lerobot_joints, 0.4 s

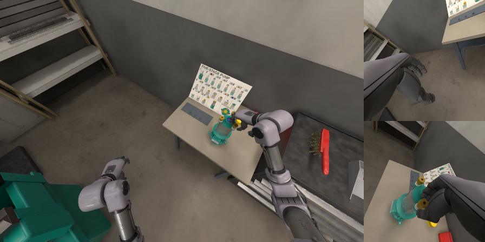R joints 9 32 123 38 -90 1, 482 -341 1056, 0 -2 -100, 94 33 -1, 30, tips 15 24 124, 22 69 126, 5 69 125, -11 41 62, -27 37 57. L joints -15 -7 140 -6 -88 -8, 346 262 984, -1 5 -100, -100 2 1, 60, tips 15 -10 125, 24 -84 126, 5 -84 125, -14 -85 122, -36 -84 109. Torso joints 547. Base. Camera 225 -9 1643, 48 -7 -87, -14 -99 0
{"right_j1.pos": 9.2, "right_j2.pos": 31.6, "right_j3.pos": 123.4, "right_j4.pos": 38.4, "right_j5.pos": -90.2, "right_j6.pos": 0.9, "right_grip.pos": 31, "right_thumb_x.pos": 15.1, "right_thumb_y.pos": 24.0, "right_thumb_z.pos": 124.1, "right_index_x.pos": 22.4, "right_index_y.pos": 69.0, "right_index_z.pos": 125.6, "right_middle_x.pos": 5.0, "right_middle_y.pos": 68.7, "right_middle_z.pos": 125.5, "right_ring_x.pos": -11.5, "right_ring_y.pos": 41.1, "right_ring_z.pos": 61.8, "right_little_x.pos": -27.0, "right_little_y.pos": 37.3, "right_little_z.pos": 56.9, "left_j1.pos": -14.9, "left_j2.pos": -7.5, "left_j3.pos": 140.0, "left_j4.pos": -6.4, "left_j5.pos": -88.4, "left_j6.pos": -8.5, "left_grip.pos": 62, "left_thumb_x.pos": 15.2, "left_thumb_y.pos": -9.7, "left_thumb_z.pos": 124.7, "left_index_x.pos": 23.9, "left_index_y.pos": -84.2, "left_index_z.pos": 125.8, "left_middle_x.pos": 5.0, "left_middle_y.pos": -84.2, "left_middle_z.pos": 125.1, "left_ring_x.pos": -14.2, "left_ring_y.pos": -84.8, "left_ring_z.pos": 121.6, "left_little_x.pos": -35.9, "left_little_y.pos": -84.3, "left_little_z.pos": 109.4, "t1.pos": 547.3, "forward.pos": 0.0, "left.pos": 0.0, "turn_left.pos": 0.0}

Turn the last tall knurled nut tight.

{"right_j1.pos": 21.5, "right_j2.pos": 37.4, "right_j3.pos": 105.8, "right_j4.pos": 75.7, "right_j5.pos": -101.9, "right_j6.pos": -48.7, "right_grip.pos": 21, "right_thumb_x.pos": 15.2, "right_thumb_y.pos": 28.4, "right_thumb_z.pos": 124.1, "right_index_x.pos": 21.4, "right_index_y.pos": 62.6, "right_index_z.pos": 125.6, "right_middle_x.pos": 5.0, "right_middle_y.pos": 63.8, "right_middle_z.pos": 125.5, "right_ring_x.pos": -11.5, "right_ring_y.pos": 40.1, "right_ring_z.pos": 65.8, "right_little_x.pos": -27.2, "right_little_y.pos": 37.8, "right_little_z.pos": 59.3, "left_j1.pos": -15.0, "left_j2.pos": -7.5, "left_j3.pos": 140.0, "left_j4.pos": -6.6, "left_j5.pos": -88.4, "left_j6.pos": -8.6, "left_grip.pos": 62, "left_thumb_x.pos": 15.3, "left_thumb_y.pos": -9.4, "left_thumb_z.pos": 124.7, "left_index_x.pos": 23.6, "left_index_y.pos": -84.4, "left_index_z.pos": 125.8, "left_middle_x.pos": 5.0, "left_middle_y.pos": -84.2, "left_middle_z.pos": 125.1, "left_ring_x.pos": -14.4, "left_ring_y.pos": -84.6, "left_ring_z.pos": 121.6, "left_little_x.pos": -35.5, "left_little_y.pos": -84.4, "left_little_z.pos": 109.4, "t1.pos": 547.3, "forward.pos": 0.0, "left.pos": 0.2, "turn_left.pos": 0.0}
